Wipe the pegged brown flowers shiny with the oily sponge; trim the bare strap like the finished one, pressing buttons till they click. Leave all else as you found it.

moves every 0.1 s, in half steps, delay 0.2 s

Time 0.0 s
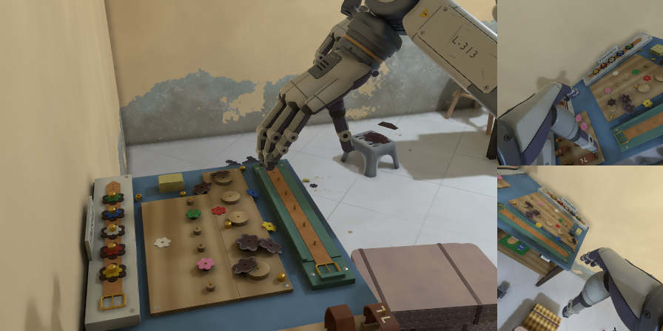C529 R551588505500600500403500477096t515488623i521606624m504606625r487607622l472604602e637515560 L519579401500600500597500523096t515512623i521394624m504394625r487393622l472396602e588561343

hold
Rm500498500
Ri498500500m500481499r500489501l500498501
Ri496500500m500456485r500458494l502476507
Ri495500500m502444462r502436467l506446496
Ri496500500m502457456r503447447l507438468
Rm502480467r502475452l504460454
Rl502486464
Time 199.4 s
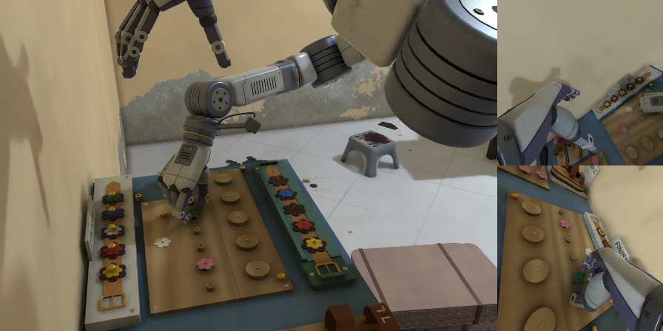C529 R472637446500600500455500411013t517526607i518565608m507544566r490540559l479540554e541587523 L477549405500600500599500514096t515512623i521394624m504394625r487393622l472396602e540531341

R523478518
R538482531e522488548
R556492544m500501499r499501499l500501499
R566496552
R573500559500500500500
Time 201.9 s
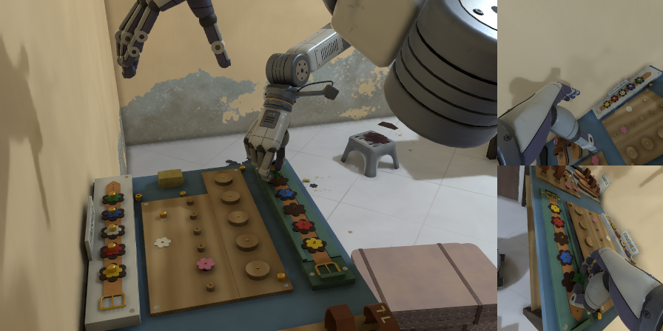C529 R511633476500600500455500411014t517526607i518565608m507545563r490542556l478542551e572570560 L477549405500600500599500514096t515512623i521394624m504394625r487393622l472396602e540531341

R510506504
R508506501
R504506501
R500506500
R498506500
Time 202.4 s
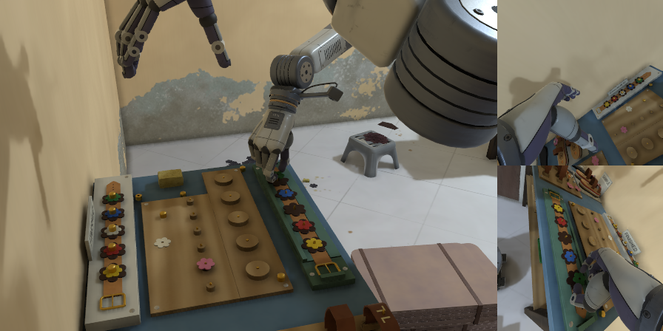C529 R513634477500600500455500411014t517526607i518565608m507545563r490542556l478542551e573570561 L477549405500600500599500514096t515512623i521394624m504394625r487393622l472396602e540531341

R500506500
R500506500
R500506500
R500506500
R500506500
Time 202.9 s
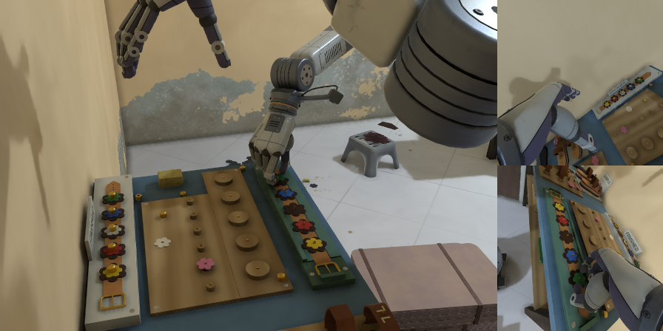C529 R513636477500600500455500411014t517526607i518565608m507545563r490542556l478542551e573570561 L477549405500600500599500514096t515512623i521394624m504394625r487393622l472396602e540531341

R500506500
hold
hold
Rt501504498i500495499r500501500
Rt500502499i500498499
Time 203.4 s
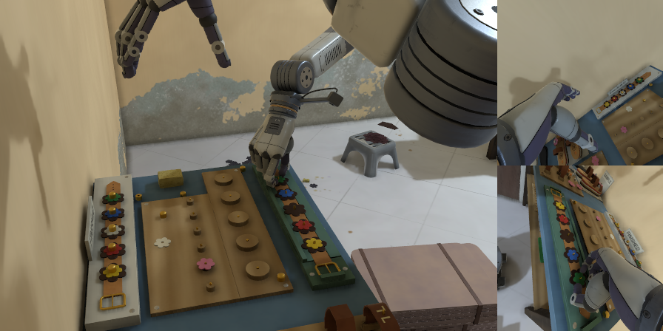C529 R513637477500600500455500411014t517526607i518566608m507545563r490542556l478542551e573571561 L477549405500600500599500514096t515512623i521394624m504394625r487393622l472396602e540531341

R500500500t500499500i500501500r500499500
Rt499497500i500503500r500499500
Rt500495500i500505500
Rt500496500m500500501r500500501l500500501
Rt500498500i500504500
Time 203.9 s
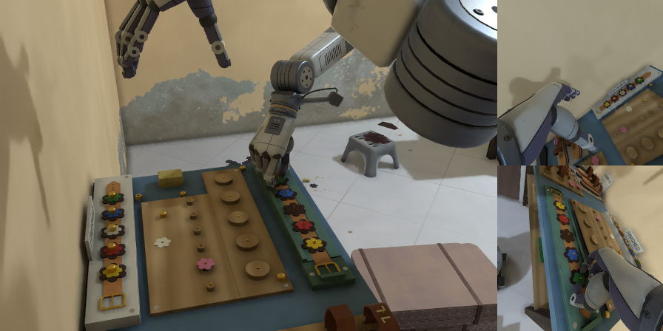C529 R513637477500600500455500411016t517525607i518567608m507545563r490542556l478542551e573571561 L477549405500600500599500514096t515512623i521394624m504394625r487393622l472396602e540531341

hold
Ri500501500
R500492500
R498484500
R487476490m500499504r500500502l501498502
R476474476t500501500i499500500m500500506r500498503l500499503
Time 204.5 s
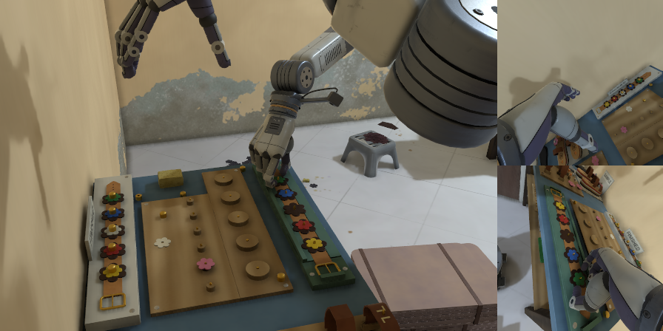C529 R513636477500600500455500411021t517522607i518572608m507545563r490542557l478542552e573570561 L477549405500600500599500514096t515512623i521394624m504394625r487393622l472396602e540531341

R458480459m500500506r500499506l501498505
R442492446t500501499m500500506
R430500434m500499505r500500504l500500503
R423502426l500500502
R420502422r500500502
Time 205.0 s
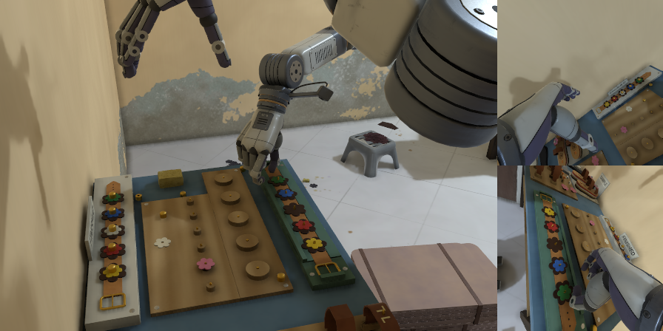C529 R505632470500600500455500411020t517523607i517571608m507544570r490540562l478540557e566576555 L477549405500600500599500514096t515512623i521394624m504394625r487393622l472396602e540531341

R418502420r500500502e427526413
R418502420l501500501
R417500423
R418502421
R419502424
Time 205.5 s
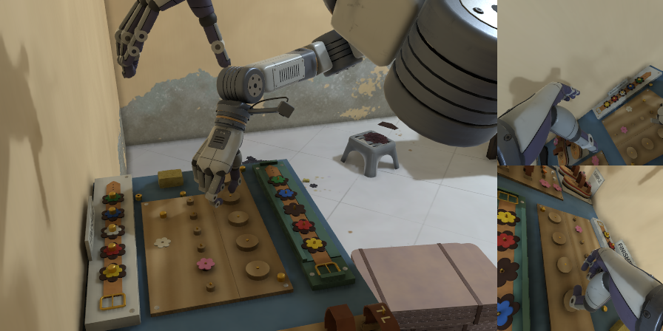C529 R483632449501600500455501411019t517523606i517571608m507543574r490540566l478540559e544586529 L477549405500600500599500514096t515512623i521394624m504394625r487393622l472396602e540531341

R429502429l500499500
R437500439
R451502455
R463506467
R477508480
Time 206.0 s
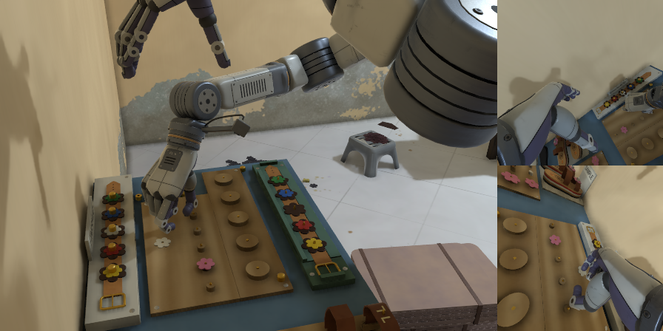C529 R465633432501600500455501411019t517523606i517571608m507543574r490540566l479539559e534585510 L477549405500600500599500514096t515512623i521394624m504394625r487393622l472396602e540531341

R488508488
R495508495
R498506498
hold
hold
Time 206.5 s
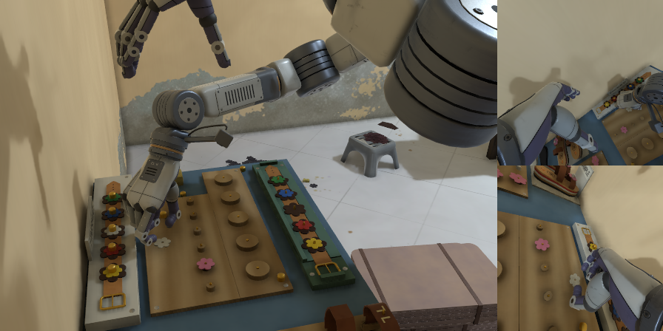C529 R460634427500600500455500411019t517523606i517571608m507543574r490540566l478539559e531584502 L477549405500600500599500514096t515512623i521394624m504394625r487393622l472396602e540531341

hold
R500508500
R500514500
R500518500
R500516500
R500514500
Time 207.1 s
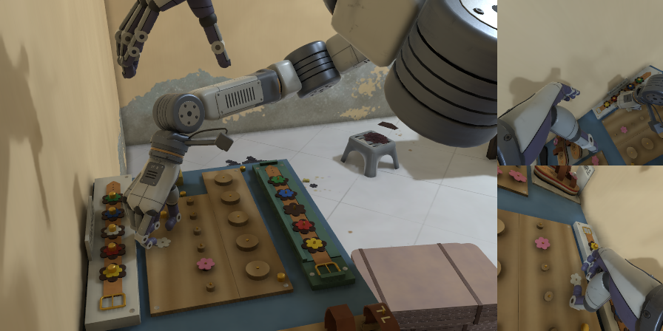C529 R460636427500600500455500411019t517523606i517571608m507543574r490540566l478539559e531585501 L477549405500600500599500514096t515512623i521394624m504394625r487393622l472396602e540531341

R500510500
hold
hold
Ri500499500
hold
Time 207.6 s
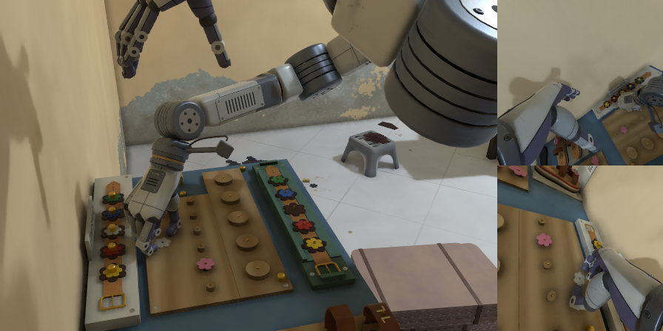C529 R460639427500600500455500411019t517523606i517571608m507543574r490540566l478539559e532586500 L477549405500600500599500514096t515512623i521394624m504394625r487393622l472396602e540531341

hold
Rt501505500i501495500
hold
Ri501495500
Ri500495500
Rt500497500i500499500
Rt499500499i500497498m500500499r500500499l500501499
Rt500503499i501497498m500500497r500500497l501500497
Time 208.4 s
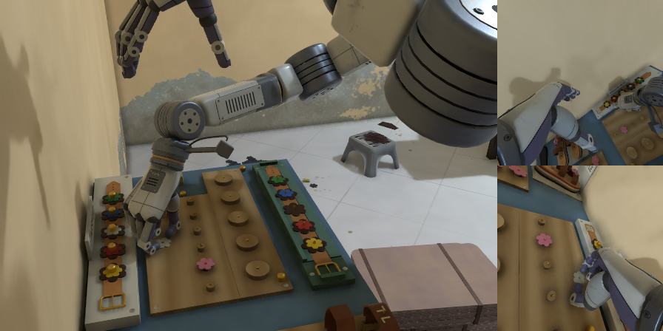C529 R460639427500600500455500411013t517526607i517565608m507543574r490540566l478539559e532586500 L477549405500600500599500514096t515512623i521394624m504394625r487393622l472396602e540531341

R500502500t500505499i501495498l501501497
Rm500500497r500500497
Rm500500497r500500497l501501498
Rt501504499m500500497l500500498
Ri501495499m500500497r500500497l500500498
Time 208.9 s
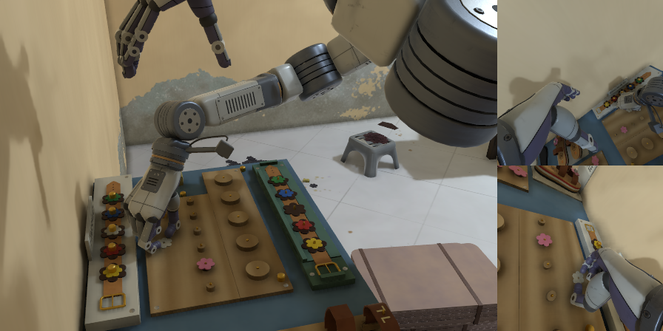C529 R460639427500600500455500411011t517528606i518564607m507543570r490540562l479540556e532586500 L477549405500600500599500514096t515512623i521394624m504394625r487393622l472396602e540531341

Rm500500497r500500497l500500498
R500502500
R500498500m500500497r500501497l500501498
R500492500
R504482503
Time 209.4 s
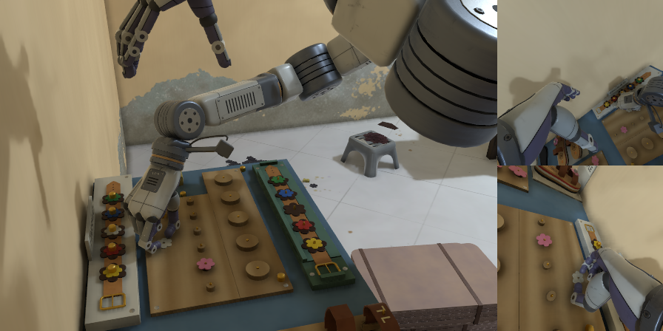C529 R460639427500600500455500411011t517528607i518564608m507543566r490540559l479540553e532586501 L477549405500600500599500514096t515512623i521394624m504394625r487393622l472396602e540531341

R509474506t500504499i500496499m500501498r500501499l500501499
R526476512l500501499
R534484514t500503501i500497502m499500511r500499509l501498508
R525494510t500503501i500498502
Rt500503501i500497502
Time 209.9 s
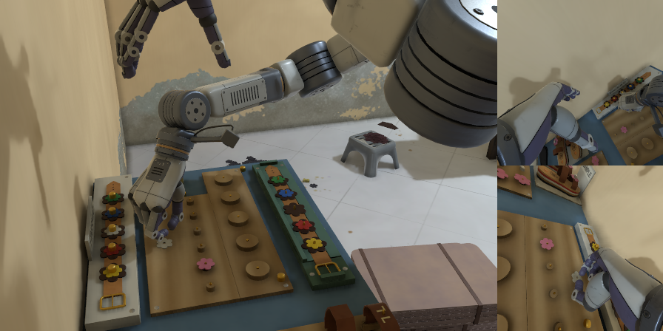C529 R464634429500600500455500411001t518534605i519557606m507544564r490541558l478541552e533586506 L477549405500600500599500514096t515512623i521394624m504394625r487393622l472396602e540531341

Rt500503500i500495500m500501503
Rt500501500i500498500
R500500500t499487500i498516499
Rt499486500
Rt499488500
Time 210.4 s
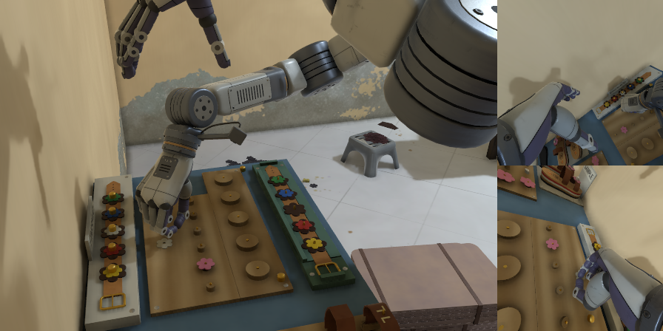C529 R465634429500600500455500411000t518535606i519556608m506544574r490540566l479539560e534586507 L477549405500600500599500514096t515512623i521394624m504394625r487393622l472396602e540531341

Ri499506500
hold
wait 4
R496494497
R493490495500502500500
R491492494500512500500
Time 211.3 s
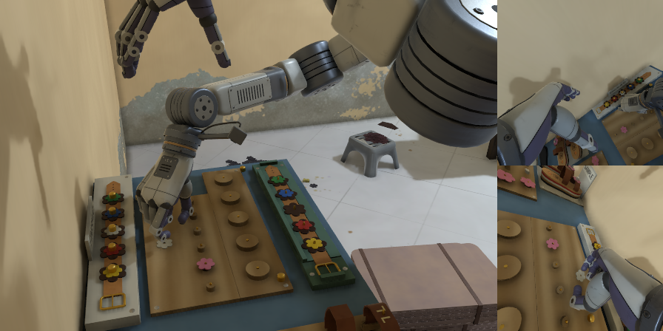C529 R465634430500600500455500411019t517523606i517571608m506544574r490540566l479539560e534586507 L477549405500600500599500514096t515512623i521394624m504394625r487393622l472396602e540531341

R491500494500522500500
R489504494500532500500
R487506492500538502500
R489506492500534502500
R493504495500526500500
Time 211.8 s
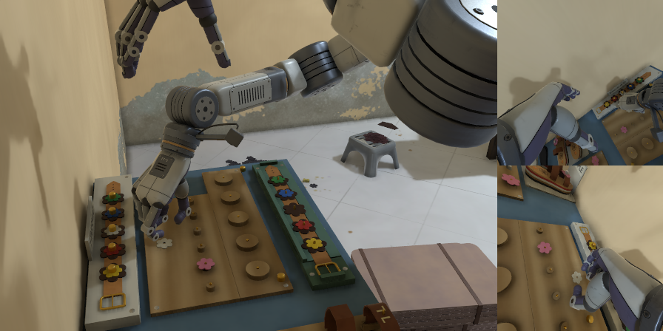C529 R463633428500600500443500418019t517523606i517571608m506544574r490540566l479539560e533586506 L477549405500600500599500514096t515512623i521394624m504394625r487393622l472396602e540531341

R494504497500518500500
R494504497500510500500
R496506497
hold
hold
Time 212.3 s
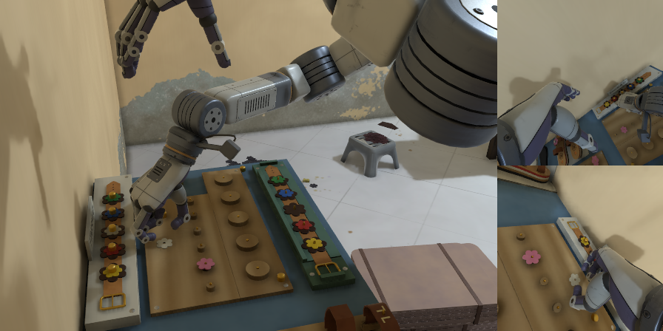C529 R461634427500600500427500431019t517523606i517571608m506544574r490540566l479539560e534588504 L477549405500600500599500514096t515512623i521394624m504394625r487393622l472396602e540531341

hold
R502508500
R500516500
R500520500
R500516500
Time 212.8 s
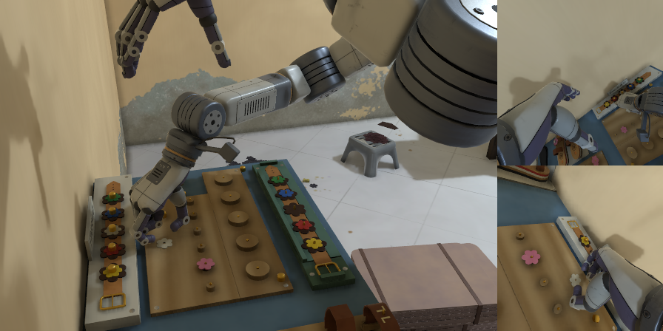C529 R461635427500600500427500431019t517523606i517571608m506544574r490540566l479539560e534588504 L477549405500600500599500514096t515512623i521394624m504394625r487393622l472396602e540531341

R500512500
R500510500
hold
R500504500
hold
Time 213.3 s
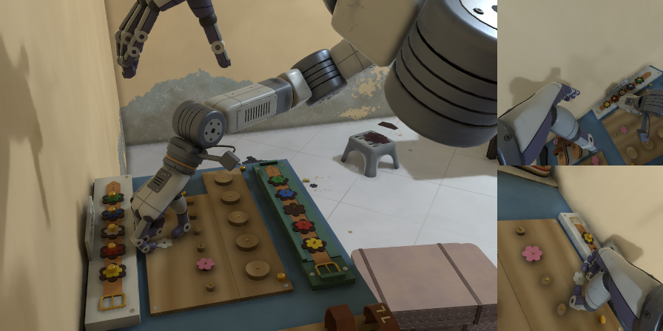C529 R461639427500600500427500431019t517523606i517571608m506544574r490540566l479539560e535589503 L477549405500600500599500514096t515512623i521394624m504394625r487393622l472396602e540531341

hold
Rt501505500i501495500
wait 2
Ri500495500
Rt500498500i500499500
Rt499500499i500497499m500500498r500500498l500500498
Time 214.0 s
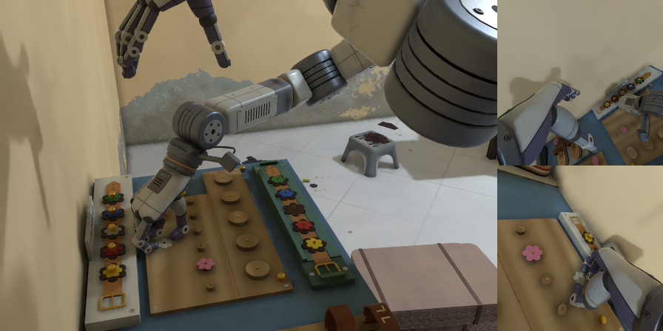C529 R461639427500600500427500431013t517527606i518567607m506544574r490540566l479539560e535590503 L477549405500600500599500514096t515512623i521394624m504394625r487393622l472396602e540531341

Rt500503498i501496498m500500497r500500497l500500497
Rt500505498i501495498m500500497
Rm500500497r500500497l501500497
Rm500500497r500500497
Rm500500497l501501498
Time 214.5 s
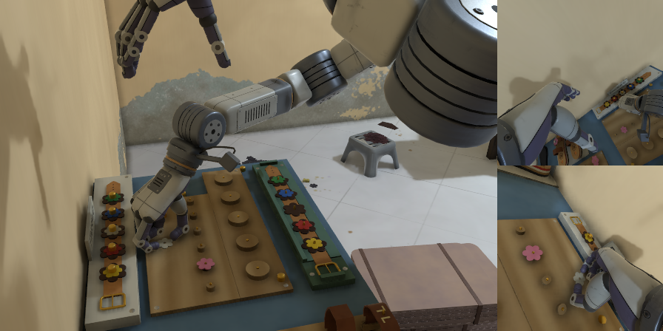C529 R461639427500600500427500431013t517526606i518566607m506544572r490540563l479539557e535590503 L477549405500600500599500514096t515512623i521394624m504394625r487393622l472396602e540531341

Rm500500497r500500497l500500498
hold
R500500500m500500497r500501497l500500498
R500494500
R500488500m500500497l500501498
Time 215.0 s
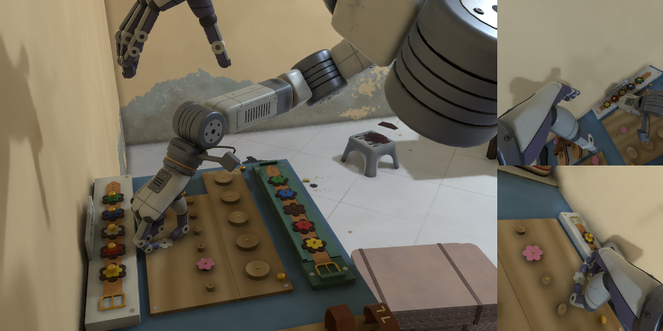C529 R461639427500600500427500431013t518527606i518566608m506544567r491540559l479539554e535590503 L477549405500600500599500514096t515512623i521394624m504394625r487393622l472396602e540531341

R504480503m500501497r499501498
R511476506500498500500
R526478512500494500500
R546482518500490500500r500502499l500501499
R567490525500488498500
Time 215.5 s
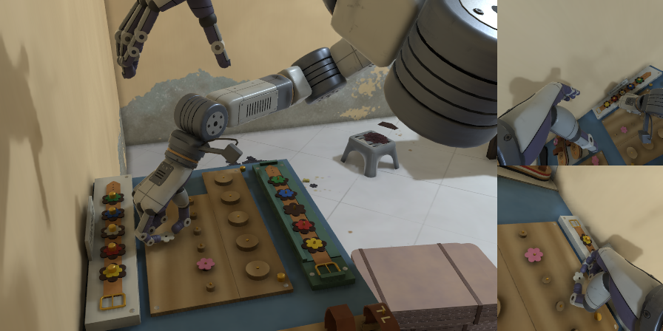C529 R463635428499600500428500430014t518527606i518566608m506545563r490541557l479540552e535589506 L477549405500600500599500514096t515512623i521394624m504394625r487393622l472396602e540531341

R578494531500486498500
R587496537500484498500
R593496538500484500500e540498576
R595498538500484500500
R595498538500482498500
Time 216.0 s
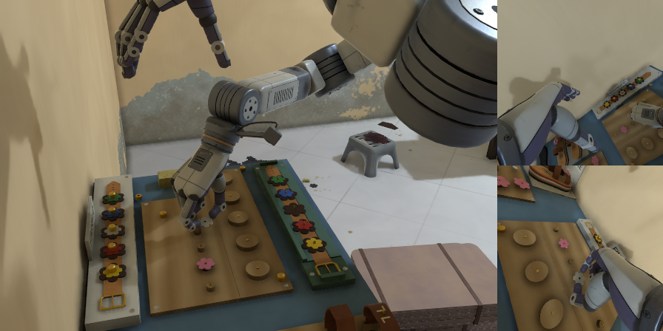C529 R481633435500600500436500423014t518527606i518566608m506545563r490543556l478541551e542591519 L477549405500600500599500514096t515512623i521394624m504394625r487393622l472396602e540531341

R595496538500482498500
R591496537500484498500
R584496534498486498500
R570498528498486498500
R555500521500490498500
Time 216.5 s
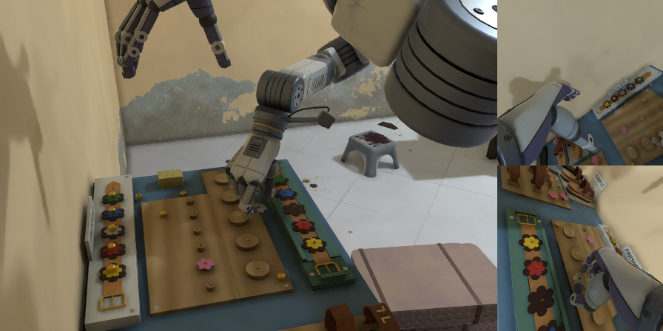C529 R506632445500600500449500414014t518527606i518566608m506545563r490543556l478541551e556588539 L477549405500600500599500514096t515512623i521394624m504394625r487393622l472396602e540531341

R540502517500492500500
R527502511
R515504507
R508504503500498498500
R502504502
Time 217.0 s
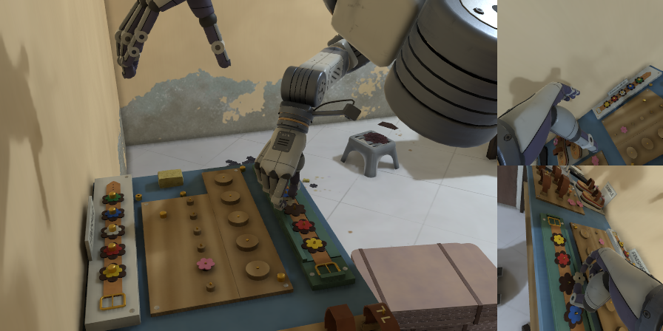C529 R516632448500600500454499411014t518527607i518566608m506545563r490543556l478541551e561586545 L477549405500600500599500514096t515512623i521394624m504394625r487393622l472396602e540531341

hold
R500502500
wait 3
R502500500
R506502501
R510504504
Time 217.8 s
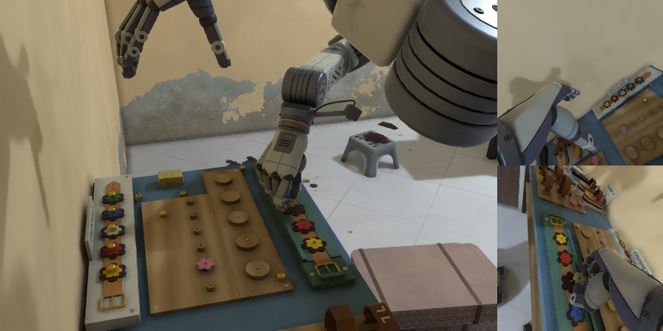C529 R517633449500600500455500411014t518527607i518566608m506545563r490543556l478541551e561585545 L477549405500600500599500514096t515512623i521394624m504394625r487393622l472396602e540531341

R512504504
R512506504
R508506501
R504506501
R502506500
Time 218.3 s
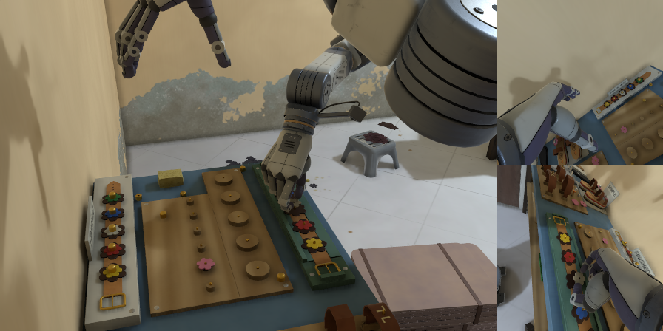C529 R519634450500600500455500411014t518527607i518566608m506545563r490543556l478541551e562585546 L477549405500600500599500514096t515512623i521394624m504394625r487393622l472396602e540531341

R502508500
R500508500
R500506500
R500506500
R500506500
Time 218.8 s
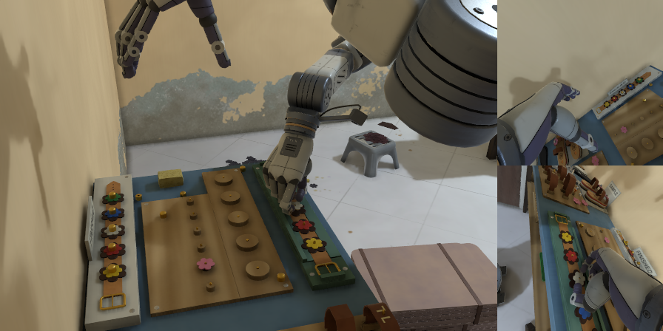C529 R519635450500600500455500411014t518527607i518566608m506545563r490543556l478541551e563586547 L477549405500600500599500514096t515512623i521394624m504394625r487393622l472396602e540531341

R500506500
R500506500
hold
hold
hold
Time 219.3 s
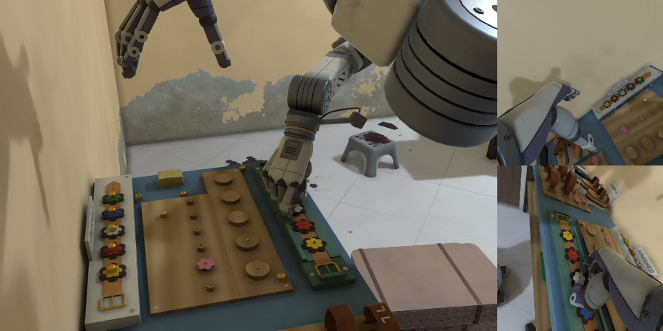C529 R519637450501600500455500411014t518527606i518566608m506545563r490543556l478541551e563586546 L477549405500600500599500514096t515512623i521394624m504394625r487393622l472396602e540531341

Rt500502499i500497499
Rt500501500i500499500
Rt500498500i500502500
Rt500496501i500504500
Rt500496500
Rt499498500m500499505r500498504l500500503
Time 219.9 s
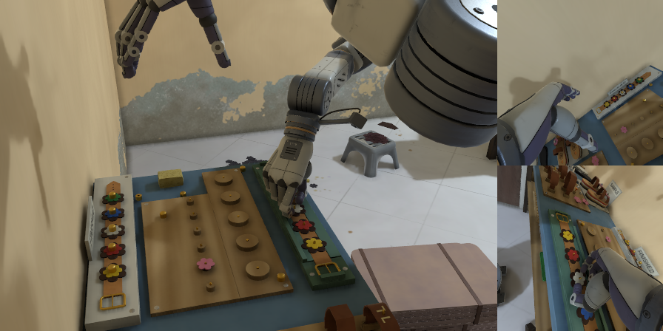C529 R519637450500600500455500411015t518526607i518567608m506545563r490543556l478541551e564586546 L477549405500600500599500514096t515512623i521394624m504394625r487393622l472396602e540531341

Rm500499506r500499504l500499503
Rm500500507r500498507l501498506
R500496500m500500506l500499504
R500488500m500500505r500500504l500500503
R493480503500504500500r500500502l500500502
